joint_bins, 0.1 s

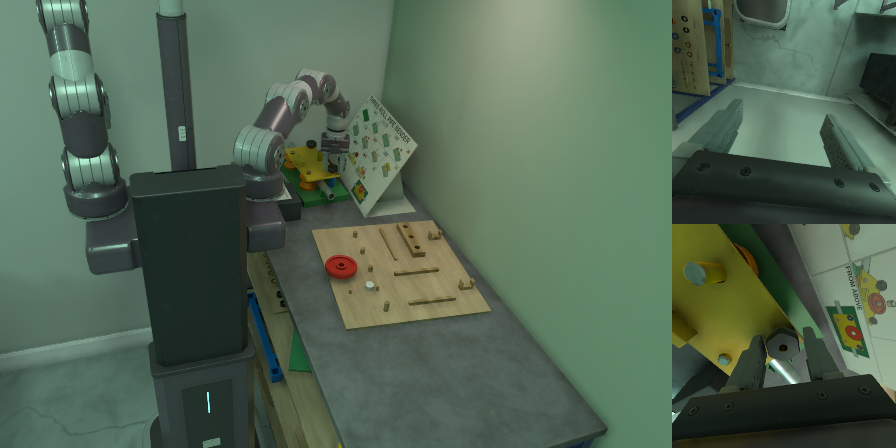R joints 41 66 16 49 0 49 159, 468 -540 105, 0 0 -100, -33 -94 0, 46. L joints 4 6 8 113 0 53 -4, 387 208 366, 0 0 -100, 0 100 0, 94. Torso joints 899. Base. Camera -1131 78 1082, 76 -31 -58, -32 -94 8

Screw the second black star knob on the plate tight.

128 129 127 127 127 129 87 124 128 128 128 128 128 128 128 255 128 128 128 128
